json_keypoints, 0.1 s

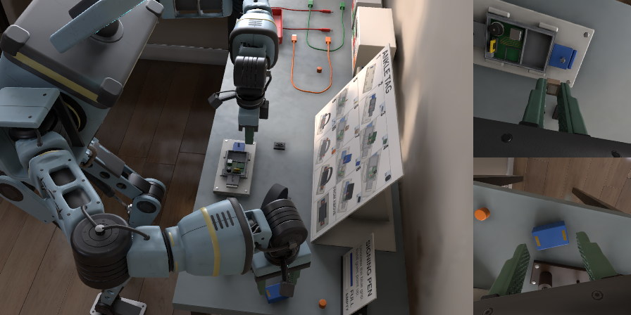R 585 -368 56, 0 0 -100, -88 -48 0, 58. L 456 23 68, 0 1 -100, -11 99 1, 15. Base. Camera 616 -924 1054, -13 66 -74, 98 20 0
{"right": {"points": [585.1, -368.5, 176.5, 619.1, -349.3, 56.5, 550.9, -386.6, 56.4]}, "left": {"points": [455.3, 22.7, 187.9, 453.9, 40.7, 68.0, 457.8, 6.1, 67.8]}, "base": [0.0, 0.0, 0.000]}

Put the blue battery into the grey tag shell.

{"right": {"points": [585.0, -368.5, 176.6, 619.1, -349.2, 56.8, 551.0, -386.6, 56.5]}, "left": {"points": [447.2, -23.6, 179.9, 447.2, -14.0, 59.9, 448.8, -33.9, 59.9]}}
